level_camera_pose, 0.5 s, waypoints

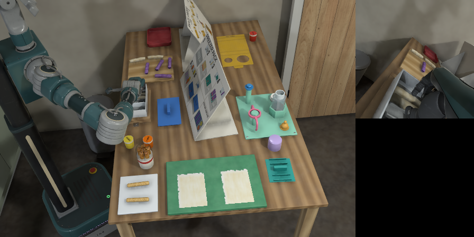R -294 1145 1325, -1 96 27, -4 -27 96, 12, tips 15 28 125, 15 66 126, 6 44 74, -10 40 65, -22 40 59. Base. Camera 1995, -6 71 71, 100 8 0
R427786581499596527496473596012t500500500i500500500m500500500r500500500l500500500 B500500500

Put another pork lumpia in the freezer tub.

R426773595499598521492479597016t500497500i500503500l501499501
